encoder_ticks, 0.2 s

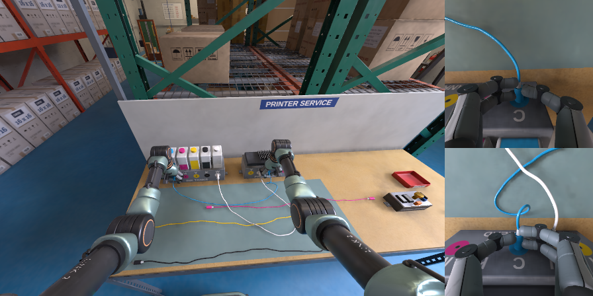R joints 43 7 50 5 -89 -98, 646 -302 909, 8 0 -100, -7 100 0, 4, tips 0 -12 129, 12 8 129, -12 11 131. L joints 40 -1 56 0 -90 -94, 642 228 909, 10 -1 -100, 8 100 0, 4, tips 0 12 129, 12 -9 129, -12 -11 131. Torso joints 819. Base. Camera 139 -6 1588, 75 -5 -67, -6 -100 0
2540,2126,2614,2110,1039,931,4,0,-12,129,12,8,129,-12,11,131,2502,2039,2684,2047,1024,979,4,0,12,129,12,-9,129,-12,-11,131,819,0,0,2048

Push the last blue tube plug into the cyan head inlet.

2540,2126,2613,2111,1039,930,0,0,-5,124,12,5,127,-12,5,127,2504,2039,2681,2047,1025,978,0,0,6,124,12,-7,127,-12,-7,127,819,-1,0,2048
